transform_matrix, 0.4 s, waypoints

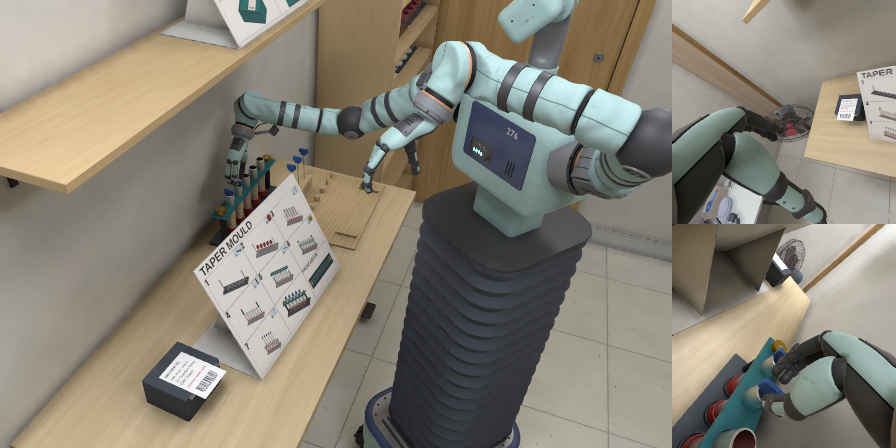R 457 -541 167, 4 2 -100, 80 60 5, 22, tips 13 22 105, 20 56 106, 6 56 106. L 440 113 551, 0 0 -100, -100 0 0, 81, tips 13 10 103, 18 -89 104, 3 -90 105. Base. Camera 949 743 1067, -43 -67 -61, -86 51 5
right matrix: -0.598 0.800 0.045 0.457 0.801 0.598 0.021 -0.541 -0.010 0.048 -0.999 0.167; gripper: 0.022; thumb: 0.013 0.022 0.105; index: 0.020 0.056 0.106; middle: 0.006 0.056 0.106
left matrix: 0.001 -1.000 -0.003 0.440 -1.000 -0.001 0.004 0.113 -0.004 0.003 -1.000 0.551; gripper: 0.081; thumb: 0.013 0.010 0.103; index: 0.018 -0.089 0.104; middle: 0.003 -0.090 0.105
base: 0.000 0.000 0.000

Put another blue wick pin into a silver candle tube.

right matrix: -0.566 0.824 0.034 0.423 0.824 0.566 0.018 -0.542 -0.005 0.038 -0.999 0.198; gripper: 0.023
left matrix: 0.001 -1.000 -0.003 0.440 -1.000 -0.001 0.003 0.113 -0.003 0.003 -1.000 0.551
